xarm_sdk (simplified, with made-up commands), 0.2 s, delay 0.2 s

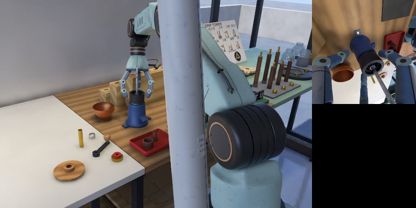R 533 -145 117, -26 22 -94, -71 61 34, 79, tips 0 -47 147, 41 24 147, -41 24 147. Base. Camera -305 468 552, 69 -59 -42, -64 -77 3
arm.set_servo_cartesian([533.2, -145.1, 117.1, 160.1, -0.4, -130.5])
arm.set_gripper_position(471)
arm.move_thumb(0.0, -47.4, 146.9)
arm.move_index(41.1, 23.7, 147.0)
arm.move_middle(-41.0, 23.5, 147.0)
base.move(0.0, 0.0, 0.0)

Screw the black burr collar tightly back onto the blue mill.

arm.set_servo_cartesian([535.4, -142.7, 116.7, 160.0, -0.4, -121.0])
arm.set_gripper_position(469)
arm.move_thumb(0.0, -47.2, 146.9)
arm.move_index(41.0, 23.6, 147.2)
arm.move_middle(-41.5, 23.6, 146.9)
